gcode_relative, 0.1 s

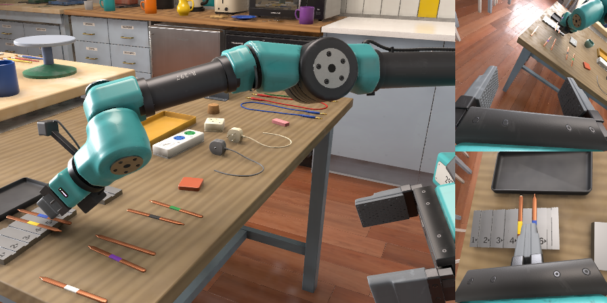R 940 19 836, 72 -19 -67, -27 -96 -1, 0. L 493 301 944, 91 -22 -36, -14 -96 25, 94. Camera 659 683 1214, -3 -92 -39, -100 3 1

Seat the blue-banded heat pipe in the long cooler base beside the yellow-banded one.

T1 G91 G1 X0.0 Y0.2 Z-1.9 A0.0 B-0.1 C0.2 S0.4
